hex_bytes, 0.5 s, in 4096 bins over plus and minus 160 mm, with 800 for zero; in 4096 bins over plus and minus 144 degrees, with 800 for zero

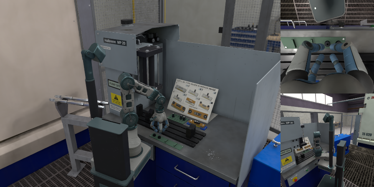R 109 967 1443, 0 100 0, -7 0 100, 31, tips 0 -25 157, 25 0 157, 0 26 157, -27 0 157. Base. Camera 1034, -2 42 91, 100 4 0

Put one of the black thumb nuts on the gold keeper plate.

8267F7958800800800CEB8007DC80D8388008198008348197DA800819800800800
